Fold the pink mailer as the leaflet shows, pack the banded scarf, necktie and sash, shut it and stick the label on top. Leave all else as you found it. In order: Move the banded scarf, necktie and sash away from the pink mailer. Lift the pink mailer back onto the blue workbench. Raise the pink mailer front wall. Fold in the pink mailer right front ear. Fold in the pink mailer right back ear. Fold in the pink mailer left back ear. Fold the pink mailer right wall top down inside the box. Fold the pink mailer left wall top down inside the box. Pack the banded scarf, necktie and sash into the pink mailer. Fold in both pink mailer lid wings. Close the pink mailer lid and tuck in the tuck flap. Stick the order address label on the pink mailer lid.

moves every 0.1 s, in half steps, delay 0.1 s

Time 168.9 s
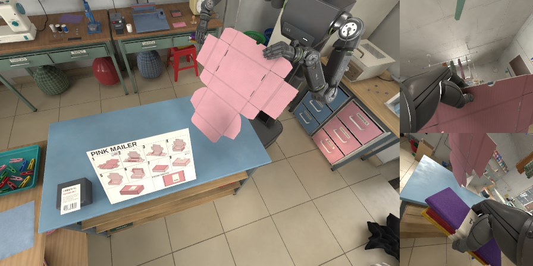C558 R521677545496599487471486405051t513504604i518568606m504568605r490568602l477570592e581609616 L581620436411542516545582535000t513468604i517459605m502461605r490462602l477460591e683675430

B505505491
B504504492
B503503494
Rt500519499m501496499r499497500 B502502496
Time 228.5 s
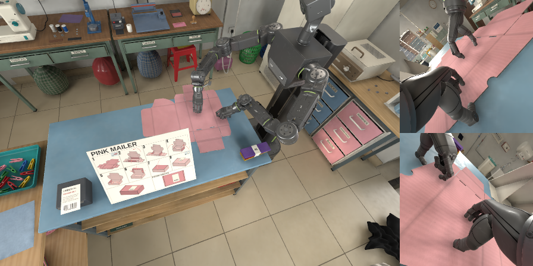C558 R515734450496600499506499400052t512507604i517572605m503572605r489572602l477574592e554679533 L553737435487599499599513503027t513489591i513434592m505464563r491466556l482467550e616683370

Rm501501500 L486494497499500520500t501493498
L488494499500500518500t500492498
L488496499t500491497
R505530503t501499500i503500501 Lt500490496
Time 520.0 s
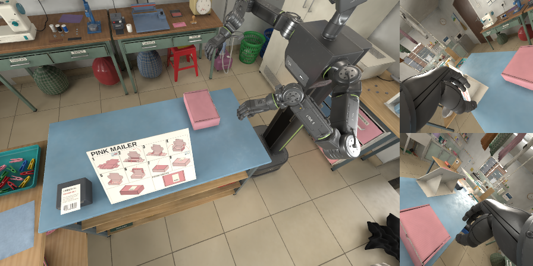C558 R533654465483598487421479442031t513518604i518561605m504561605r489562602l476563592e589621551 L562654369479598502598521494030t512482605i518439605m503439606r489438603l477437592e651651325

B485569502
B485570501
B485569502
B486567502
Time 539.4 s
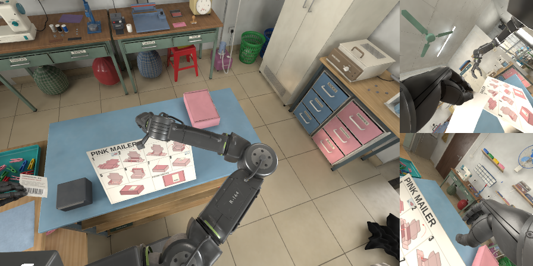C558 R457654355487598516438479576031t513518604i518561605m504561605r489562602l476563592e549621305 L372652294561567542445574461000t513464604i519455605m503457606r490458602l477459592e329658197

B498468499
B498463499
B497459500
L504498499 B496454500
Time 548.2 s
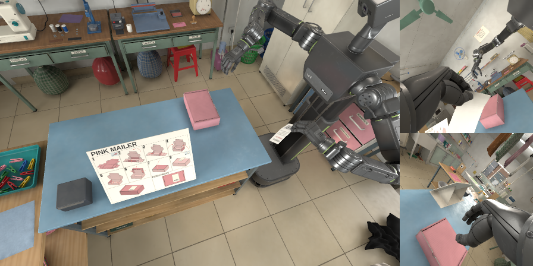C558 R546654451483598487423479440031t513518604i518561605m504561605r489562602l476563592e597621545 L606652365459568561538574444000t513464604i518456605m505457606r489459602l477459592e700658322

B510437499
B510442499
B509448499
B507456499
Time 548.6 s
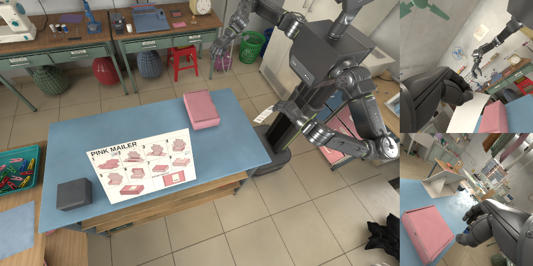C558 R536654473483598487422479441031t513518604i518561605m504561605r489562602l476563592e588621563 L595652387459568561537574444000t513464604i518456605m505457606r489459602l477459592e690658339

B505464499
B504473499
Lt501488495i499509496r500502499 B503483499
B502493500
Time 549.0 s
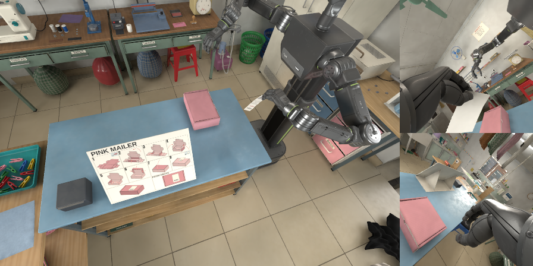C558 R529654488483598487422479441031t513518604i518561605m504561605r489562602l476563592e582621577 L587652402460568562537574443000t513464604i518456605m505457606r489459602l477459592e683658354

hold
hold
hold
hold
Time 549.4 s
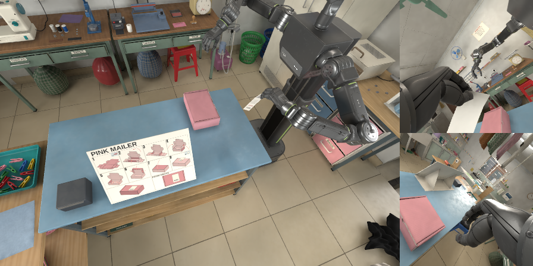C558 R528654488483598487422479441031t513518604i518561605m504561605r489562602l476563592e581621579 L587652402460567562537574444000t513465604i517455605m505458606r489460601l477459592e682658355

hold
hold
hold
hold
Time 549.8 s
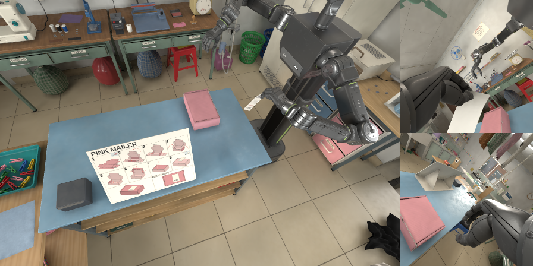C558 R528654489483598487422479441031t513518604i518561605m504561605r489562602l476563592e581621579 L587652403460568562537574444000t513465604i517455605m505458606r489460601l477459592e682658355

hold
hold
hold
L474512522
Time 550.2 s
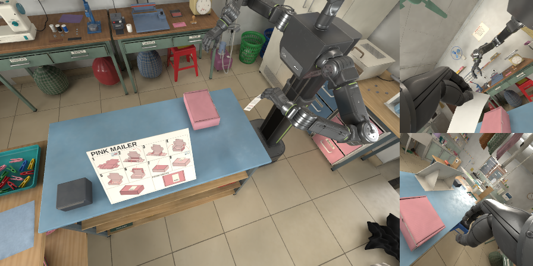C558 R528654488483598487422479441031t513518604i518561605m504561605r489562602l476563592e581621579 L587652402460567562537574444000t513465604i517455605m505458606r489460601l477459592e682658355

L446524544
L425534560
L418536566500502500500
L418536566
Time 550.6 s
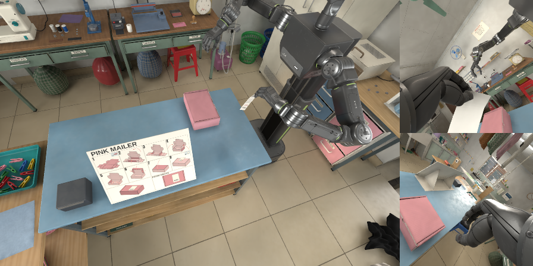C558 R528654488483598487422479441031t513518604i518561605m504561605r489562602l476563592e581621579 L580656408460568562537574444000t513465604i517455605m505458606r489460601l477459592e674661355

R500502500 L419534568
R489520495501498496500 L419534566500500502500
R472542487502494492500 L419534566
R459558482502494490500 L418536566500500502500
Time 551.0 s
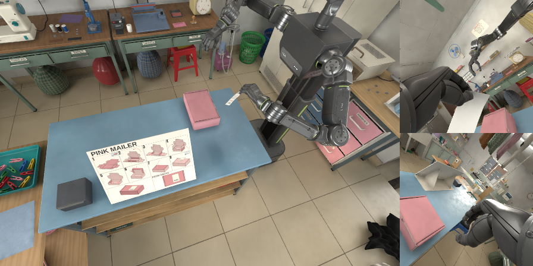C558 R527656488485598487422480440031t513518604i518561605m504561605r489562602l476563592e579622577 L563663421461567563536574443000t513465604i517455605m505458606r489460601l477459592e654671361

R455566481502492490500 L418538566
R455566481502494490500 L418538566e414524548
R457566481502492490500 L419536566e417518553
R457564481502494490500 L419534566500500502500e418516558
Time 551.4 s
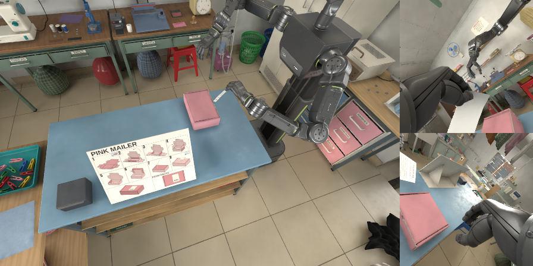C558 R520666485491599488424485437031t513518604i518561605m504561605r489562602l476563592e575624573 L551669431461567563536574443000t513465604i517455605m505458606r489460601l477459592e642675368

R455564481502492490500 L419536566e418514564
R455564481502494490500 L419536566
R456566479502492490500 L420538565500500500500
R456566479502494490500 L425544562
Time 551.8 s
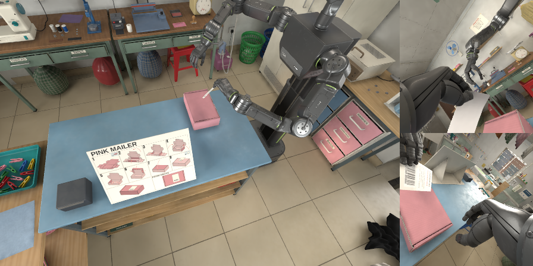C558 R511679481499599490426492433031t513518604i518561605m504561605r489562602l476563592e568628563 L535676443461567563535574443000t513465604i517455605m505458606r489460601l477459592e625678381

R456564479504494491500 L432556559
R456564479504494493500 L444572550
R460560480502492492500e473530434 L459584541
R473542485e483522452 L480576524
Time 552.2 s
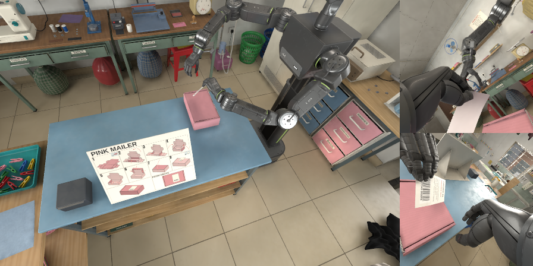C558 R504689479505600492428498430031t513518604i518561605m504561605r489562602l476563592e565633556 L524684452462567564535574443000t513465604i517455605m505458606r489460601l477459592e618680392

R487520493500498498500 L498558510
L514540495
L523532489
L527530484
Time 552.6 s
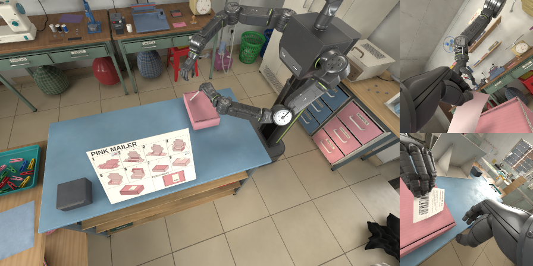C558 R500695477508599492430500429031t513518604i518561605m504561605r489562602l476563592e563635551 L521696455462567564535574443000t513465604i517455605m505458606r489460601l477459592e617683398

L525528482
L523530481
L523530483t500488495m499506496
L520532484
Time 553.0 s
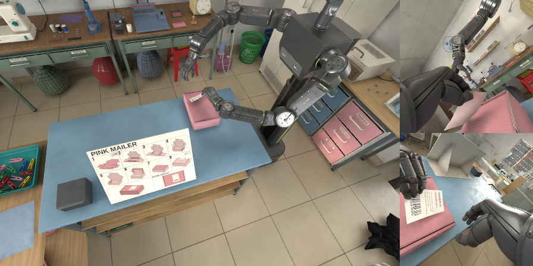C558 R500695477507599492430500429031t513518604i518561605m504561605r489562602l476563592e563635551 L525701452461567563535574443000t513465604i517455605m505458606r489460601l477459592e621686397

L518532484
L515534483m501503498
L513536483
L510536484e501500504
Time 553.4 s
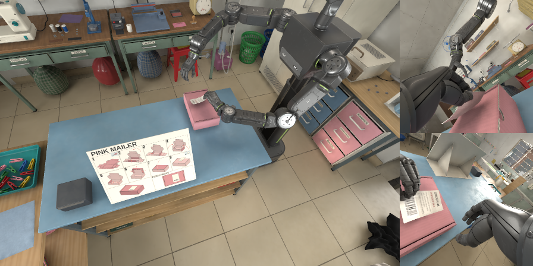C558 R500695477507599492430500429031t513518604i518561605m504561605r489562602l476563592e563635551 L528707449461567563535574443000t513465604i517455605m503458605r489460601l477459592e624688397

L510534486
L506524491t500488495m500505497
L505512495
hold
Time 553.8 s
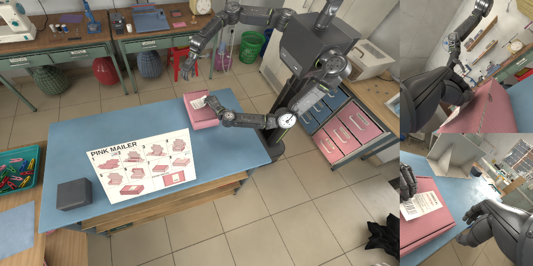C558 R500695477507599492430500429031t513518604i518561605m504561605r489562602l476563592e563635550 L529713447461567563535574443000t513465604i517455605m504458605r489460601l477459592e625688398

hold
hold
hold
hold
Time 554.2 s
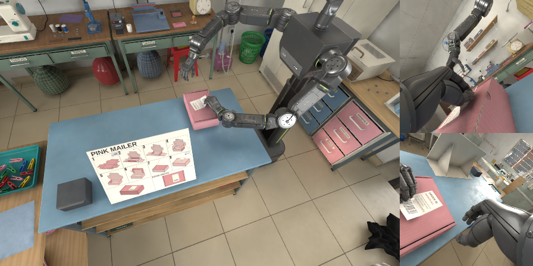C558 R500695477507599492430500429031t513518604i518561605m504561605r489562602l476563592e563635550 L529714447461567563535574443000t513465604i517455605m503458605r489460601l477459592e625689398

Lm500504498
R502496499
hold
hold
hold
